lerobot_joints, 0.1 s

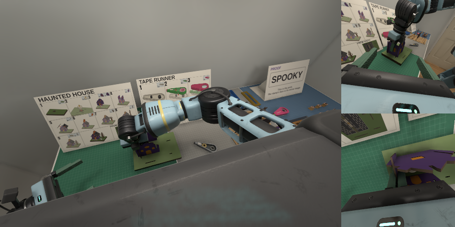R joints 81 3 -101 85 -116 76 -91, 404 57 52, 15 0 -99, -1 -100 0, 2. L joints -22 27 18 124 110 -63 101, 286 238 160, 45 -88 -14, -89 -46 -1, 109. Torso joints 511. Base. Camera 96 -22 624, 62 -18 -76, -28 -96 0
{"right_j1.pos": 81.2, "right_j2.pos": 2.7, "right_j3.pos": -101.5, "right_j4.pos": 85.4, "right_j5.pos": -116.2, "right_j6.pos": 76.5, "right_j7.pos": -91.1, "right_grip.pos": 2, "left_j1.pos": -21.9, "left_j2.pos": 26.8, "left_j3.pos": 18.2, "left_j4.pos": 123.6, "left_j5.pos": 109.8, "left_j6.pos": -63.3, "left_j7.pos": 100.9, "left_grip.pos": 99, "t1.pos": 510.6, "forward.pos": 0.0, "left.pos": 0.0, "turn_left.pos": 0.0}

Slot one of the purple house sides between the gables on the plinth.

{"right_j1.pos": 81.1, "right_j2.pos": 2.6, "right_j3.pos": -101.5, "right_j4.pos": 85.1, "right_j5.pos": -116.4, "right_j6.pos": 76.4, "right_j7.pos": -90.6, "right_grip.pos": 13, "left_j1.pos": -21.8, "left_j2.pos": 26.8, "left_j3.pos": 18.2, "left_j4.pos": 123.6, "left_j5.pos": 109.8, "left_j6.pos": -63.3, "left_j7.pos": 100.9, "left_grip.pos": 99, "t1.pos": 510.4, "forward.pos": 0.0, "left.pos": 0.0, "turn_left.pos": 0.0}
